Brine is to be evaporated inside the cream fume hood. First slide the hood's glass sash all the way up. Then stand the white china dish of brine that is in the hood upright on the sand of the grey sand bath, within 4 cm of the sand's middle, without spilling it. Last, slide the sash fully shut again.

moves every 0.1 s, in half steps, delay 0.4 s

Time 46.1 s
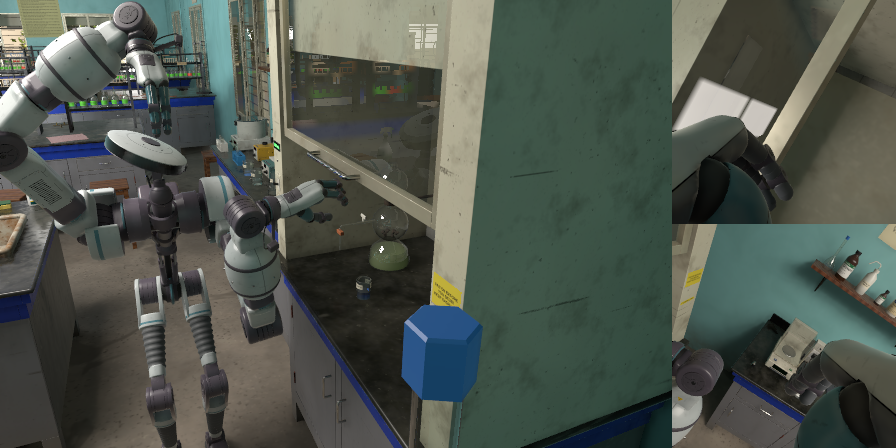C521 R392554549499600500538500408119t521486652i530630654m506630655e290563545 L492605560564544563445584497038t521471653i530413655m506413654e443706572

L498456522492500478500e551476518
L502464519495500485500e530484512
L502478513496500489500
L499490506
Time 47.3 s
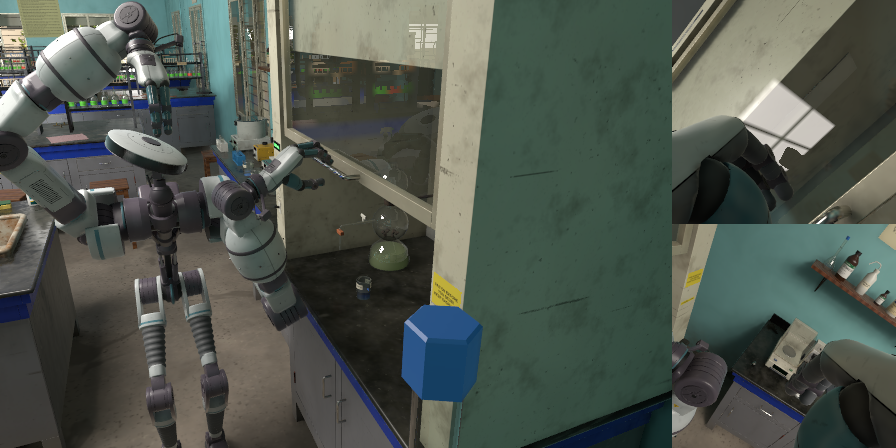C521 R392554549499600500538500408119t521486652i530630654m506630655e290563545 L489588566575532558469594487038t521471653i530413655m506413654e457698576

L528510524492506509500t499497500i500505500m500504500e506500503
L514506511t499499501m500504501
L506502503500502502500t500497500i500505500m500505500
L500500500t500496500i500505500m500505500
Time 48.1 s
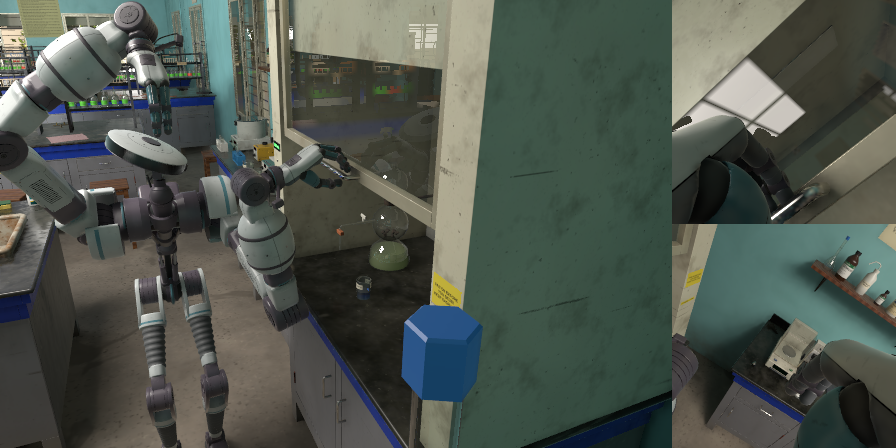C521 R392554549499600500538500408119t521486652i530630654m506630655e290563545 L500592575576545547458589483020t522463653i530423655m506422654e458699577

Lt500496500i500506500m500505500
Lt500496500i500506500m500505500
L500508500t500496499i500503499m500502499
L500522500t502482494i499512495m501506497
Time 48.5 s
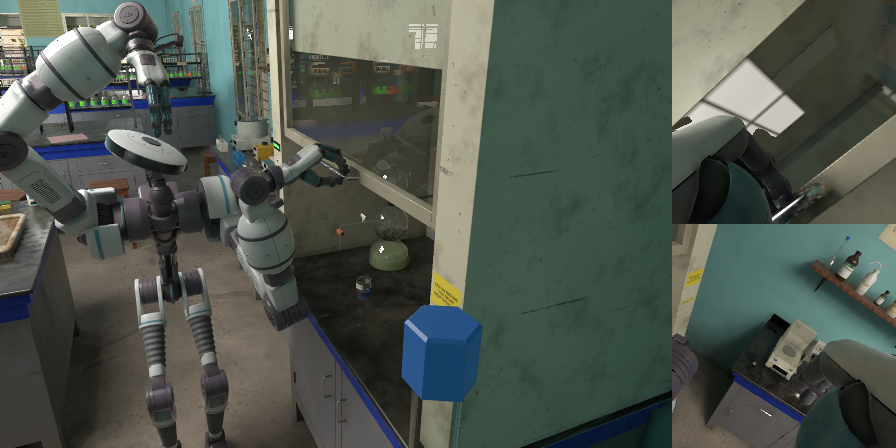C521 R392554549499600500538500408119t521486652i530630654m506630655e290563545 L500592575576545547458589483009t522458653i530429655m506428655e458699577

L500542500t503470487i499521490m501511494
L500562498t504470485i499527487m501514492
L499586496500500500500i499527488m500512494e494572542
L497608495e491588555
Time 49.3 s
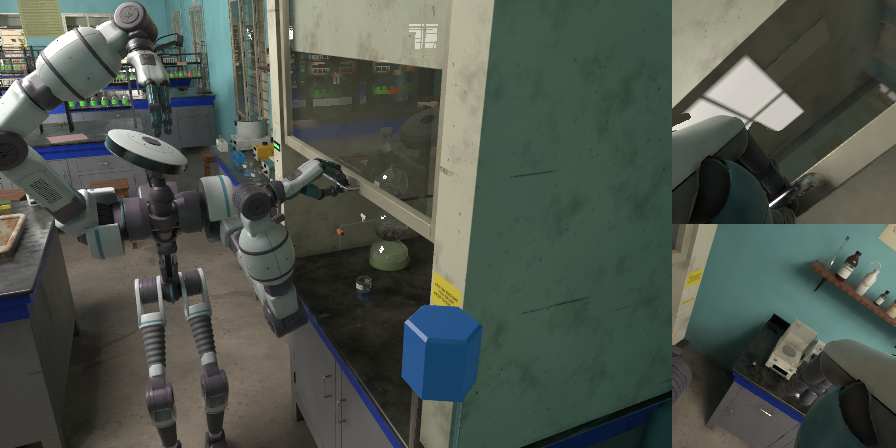C521 R392554549499600500538500408119t521486652i530630654m506630655e290563545 L500608575577545546459589482000t522443649i530430655m505431654e457713585

L497628495e474584579
L497628495e472580580
L497626495e470574582
L497626495e468566581
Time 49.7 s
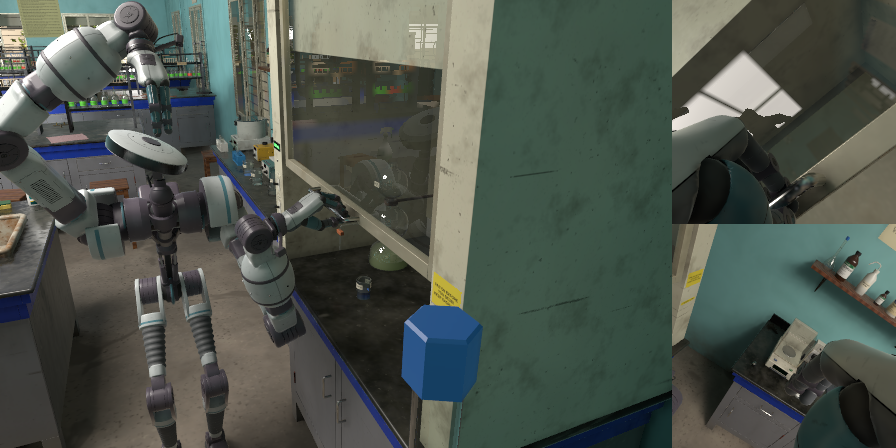C521 R392554550499600500538500408119t521486652i530630654m506630655e290563545 L500634575577544546459589482000t522443649i530430654m505431654e453731599

L497626495502498500500e464564581
L497628495e447564573
L496628497
L494628497
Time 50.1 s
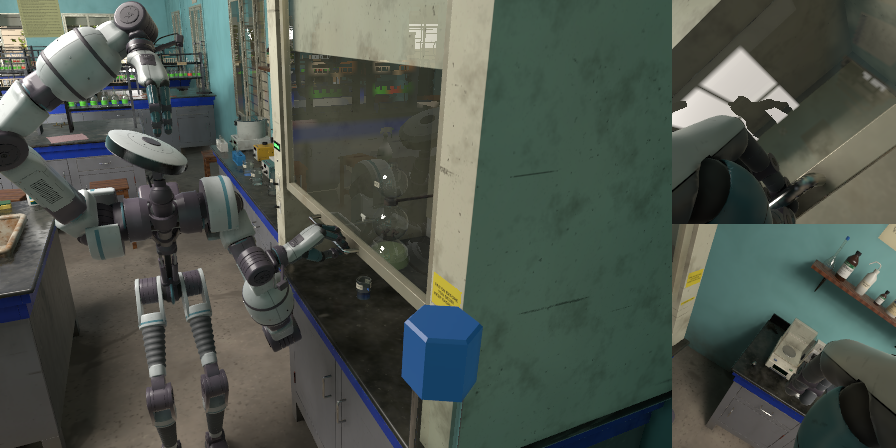C521 R392554549499600500538500408119t521486652i530630654m506630655e290563545 L500654575577544546459590482000t522443649i530430654m505431654e448745615

L496628497
L496628497e468534571
L496626497e472528568
L496622497e474524562
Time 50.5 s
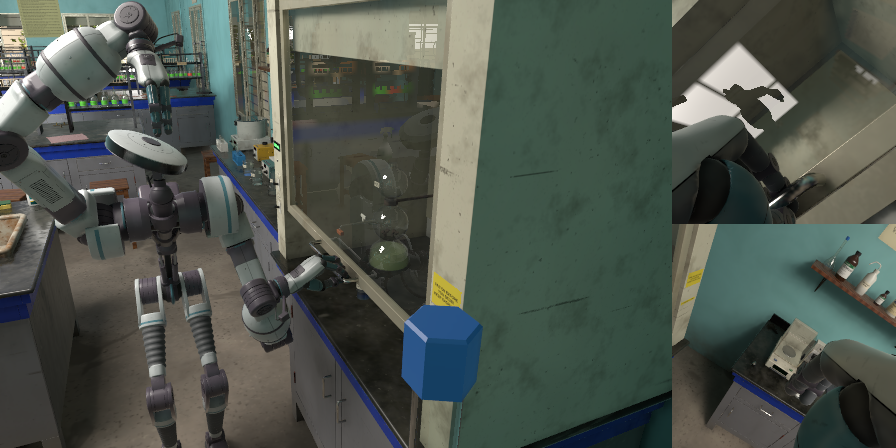C521 R392554549499600500538500408119t521486652i530630654m506630655e290563545 L500678575577544547460590482000t523443649i530430654m505431654e439756629

L494612497
L494596497e457522534
L494576497e459518525
L494558499502500500500e472512517
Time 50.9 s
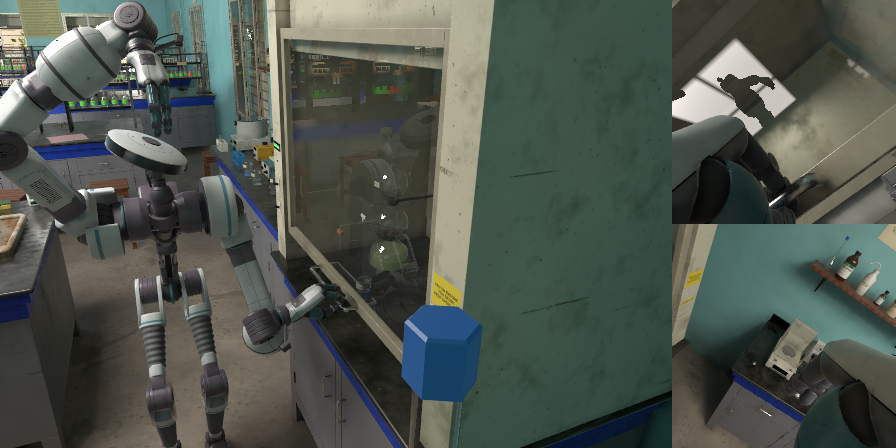C521 R392554549499600500538500408119t521486652i530630654m506630655e290563545 L500701575577544547460590482000t523443649i530430654m505432654e434761642

L494538499
hold
L496524497
hold
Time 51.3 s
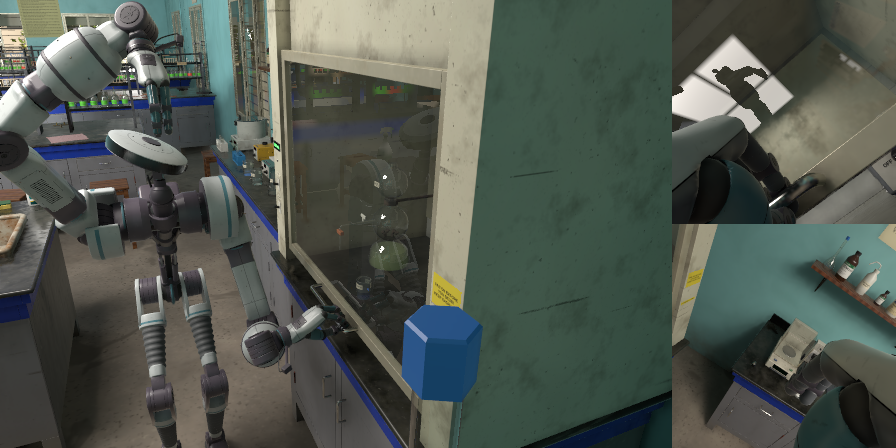C521 R391554549499600500538500408119t521486652i530630654m506630655e290563545 L500715575577543547461590482000t523441648i531429655m505431654e427765648

hold
L496514497t501490495i499517494m501507497
L496506497t500499500i500502500m500501500
L496504497t500501500i499500500m500499500
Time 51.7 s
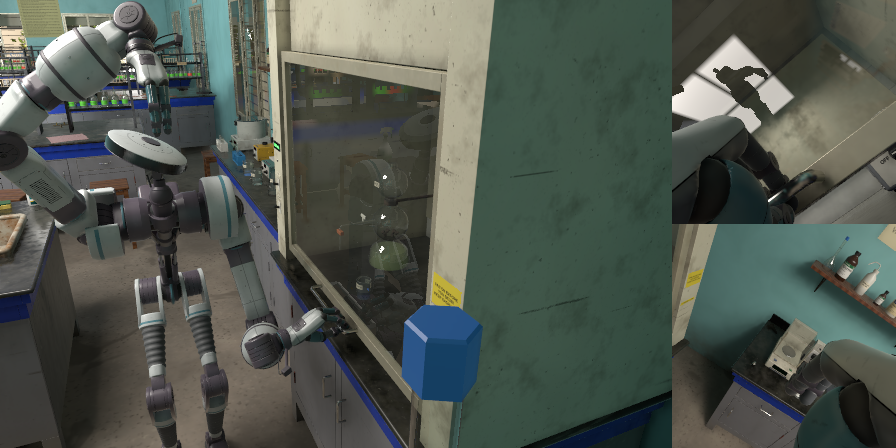C521 R391554550499600500538500408119t521486652i530630654m506630655e290563545 L500716575577543546460590482000t523440648i531427655m505431654e427765648

L496502497i500501500
L496500497t500501500i500502499m500500499
L498496498t500501500i500502499m500500499
L498496498t500505500i500498499m500497499
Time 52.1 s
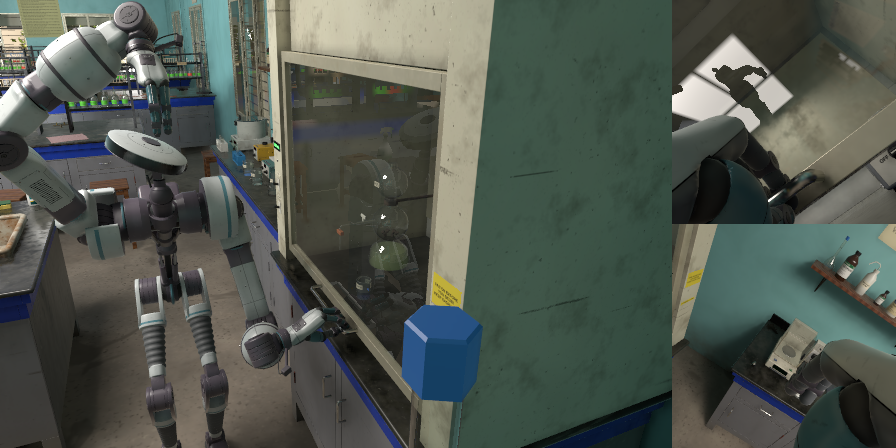C521 R392554549499600500538500408119t521486652i530630654m506630655e290563545 L500716575577544547459590482000t523441648i531424656m505429655e427765647

L496494497t499516503i499494499m500491499
L496494497t499525504i499491499m501487499
L500494500t499522504i499490500m501484499
L502496500t499517502i500490500
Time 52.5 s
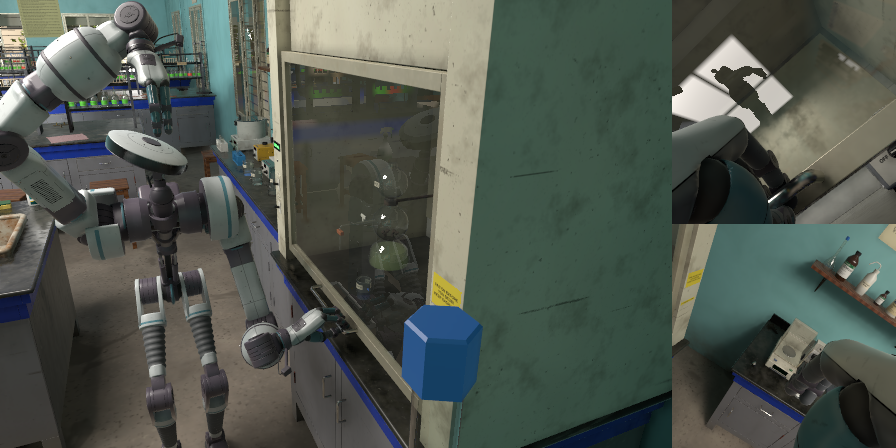C521 R392554549499600500538500408119t521486652i530630654m506630655e291563545 L500715575577544547459590483000t523444648i531424655m505427655e427765647

L502496500t500512501i500490500m500492501
L500496500t500512500i500490500m500493501
L496494499t500509500m500494501
L487490493
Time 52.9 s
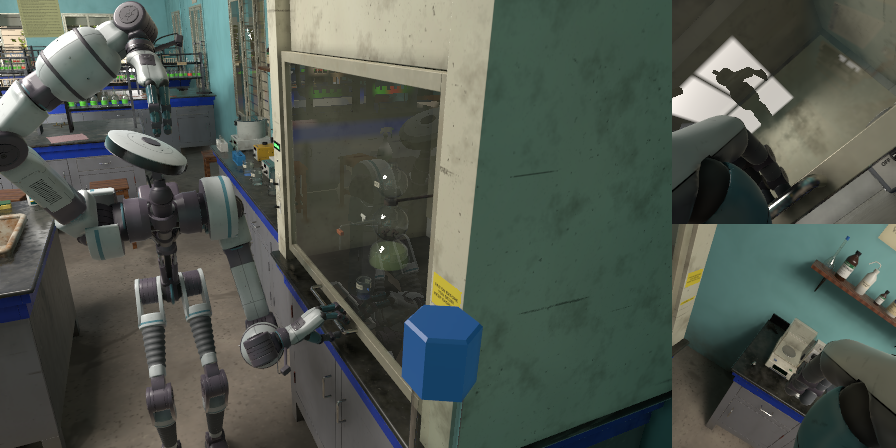C521 R392554549499600500538500408119t521486652i530630654m506630655e290563545 L500714575577543547460590483041t521471653i530410655m506409653e427765647

L476484485
L462476476
L449470470
L444466465
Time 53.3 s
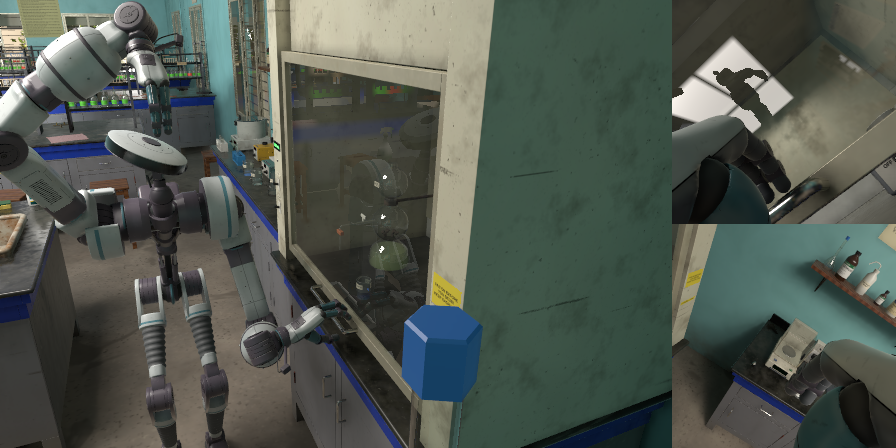C521 R392554549499600500538500408119t521486652i530630654m506630655e290563545 L499713574577543547460590483058t521481653i530402655m506402655e427765646

L445468467e482492456
L456474473e487492463
L469480480e491494474
L484490489
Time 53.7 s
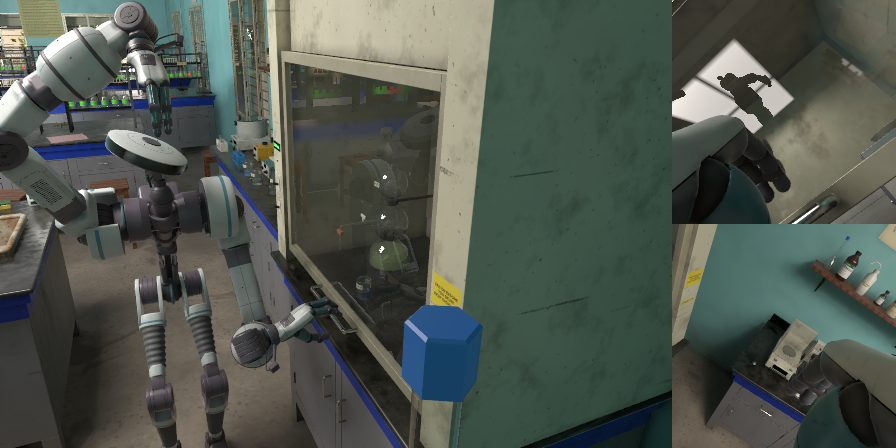C521 R392554549499600500538500408119t521486652i530630654m506630655e291563545 L489707569577543547460590483059t521482653i530402655m506402655e423764638

hold
hold
hold
hold
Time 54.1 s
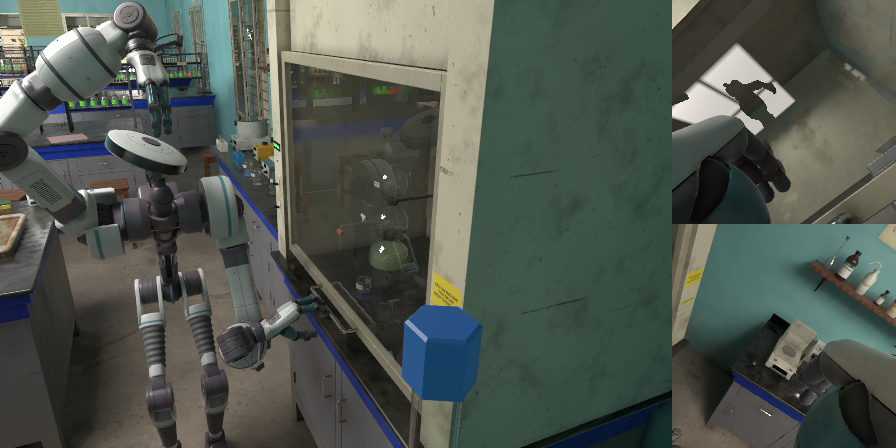C521 R392554549499600500538500408119t521486652i530630654m506630655e290563545 L482702564577543547460590483059t521482653i530402655m506402655e420762632

L500500500
hold
hold
hold
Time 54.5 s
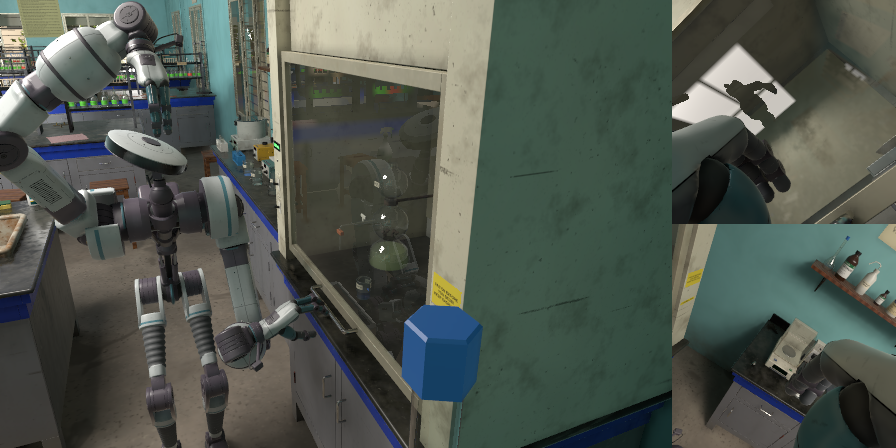C521 R392554549499600500538500408119t521486652i530630654m506630655e290563545 L482703564577543547460590483059t521482653i530402655m506402655e420763632

hold
hold
hold
hold
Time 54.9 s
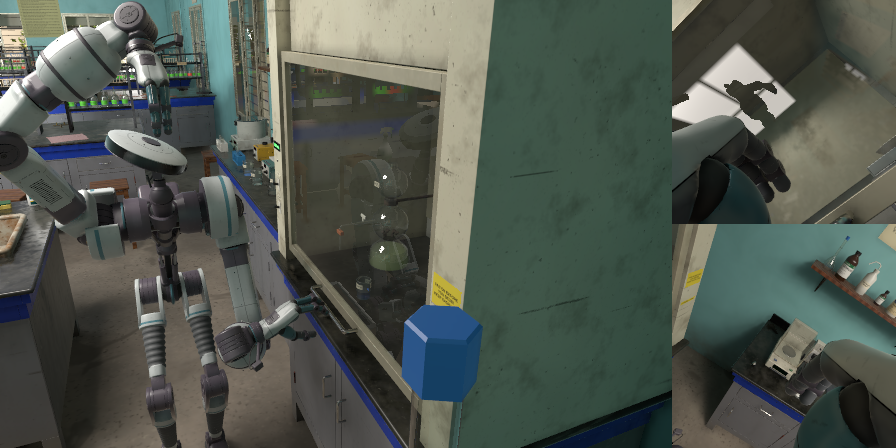C521 R392554549499600500538500408119t521486652i530630654m506630655e290563545 L482703564577543547460590483059t521482653i530402655m506402655e420763632

hold
hold
hold
hold
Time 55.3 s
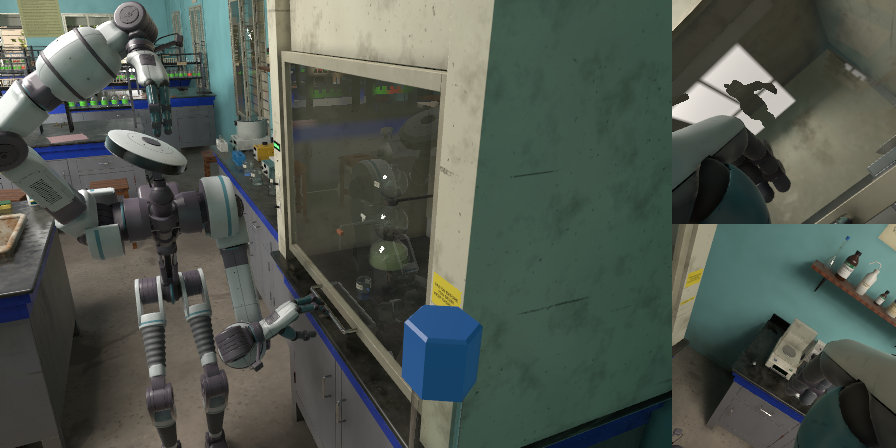C521 R392554549499600500538500408119t521486652i530630654m506630655e290563545 L482703564577543547460590483059t521482653i530402655m506402655e420763632

hold
hold
hold
hold
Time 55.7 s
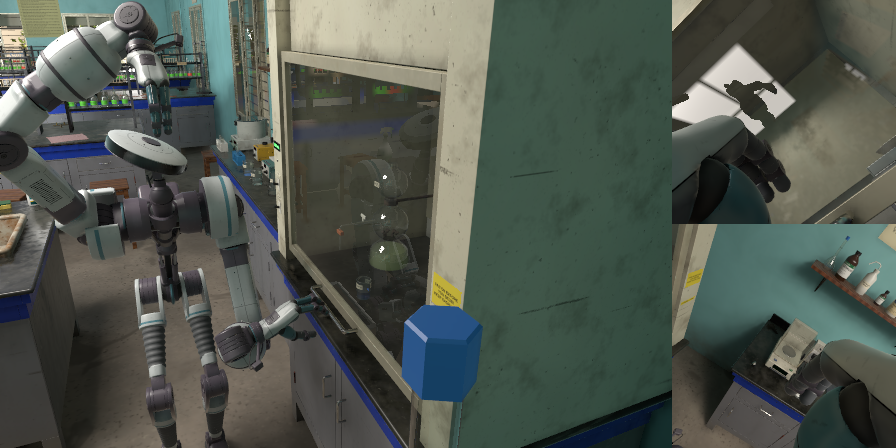C521 R392554549499600500538500408119t521486652i530630654m506630655e290563545 L482703564577543547460590483059t521482653i530402655m506402655e420763632

done
